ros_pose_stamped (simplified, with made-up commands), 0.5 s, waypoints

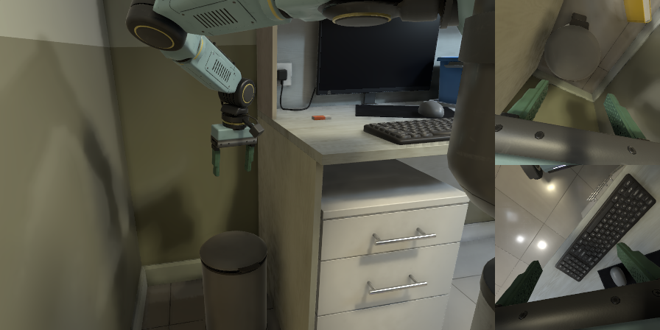R 455 4 970, 0 0 -100, 0 100 0, 110. L 333 593 577, 4 12 -99, -81 58 4, 82. Camera -392 173 871, 84 43 -32, 45 -89 -2
right_pose: {position: {x: 0.4555, y: 0.0040, z: 0.9697}, orientation: {x: 0.000, y: -1.000, z: 0.000, w: 0.000}}
right_gripper: {position: 0.1100}
left_pose: {position: {x: 0.3327, y: 0.5925, z: 0.5773}, orientation: {x: -0.454, y: 0.889, z: 0.045, w: 0.046}}
left_gripper: {position: 0.0824}

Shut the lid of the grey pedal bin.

right_pose: {position: {x: 0.4556, y: 0.0042, z: 0.9696}, orientation: {x: 0.000, y: -1.000, z: 0.000, w: 0.000}}
left_pose: {position: {x: 0.3263, y: 0.5867, z: 0.5907}, orientation: {x: -0.453, y: 0.891, z: 0.043, w: 0.016}}
left_gripper: {position: 0.1100}
